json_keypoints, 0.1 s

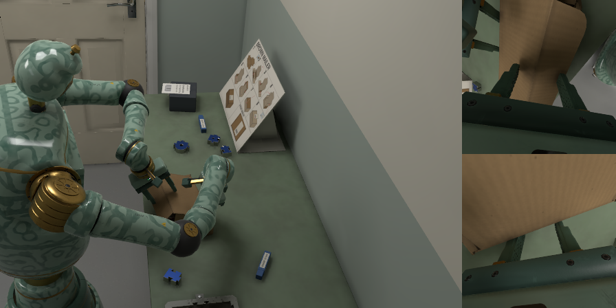R 525 -22 55, 0 33 -94, 1 94 33, 51. L 385 3 115, 44 0 -90, -90 1 -44, 64. Base. Camera 18 -1159 1245, 35 70 -62, 92 -40 8
{"right": {"points": [524.7, -61.9, 167.8, 524.5, -55.5, 42.8, 525.0, 11.5, 66.4]}, "left": {"points": [332.5, 3.3, 222.6, 347.1, 3.4, 96.3, 422.8, 2.3, 133.1]}, "base": [0.0, 0.0, 0.000]}

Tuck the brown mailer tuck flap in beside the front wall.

{"right": {"points": [524.2, -61.5, 167.7, 523.8, -55.2, 42.8, 524.5, 11.8, 66.3]}, "left": {"points": [341.8, 2.9, 257.7, 353.9, 2.5, 131.4, 429.2, 1.6, 165.6]}, "base": [0.2, 0.1, 0.000]}
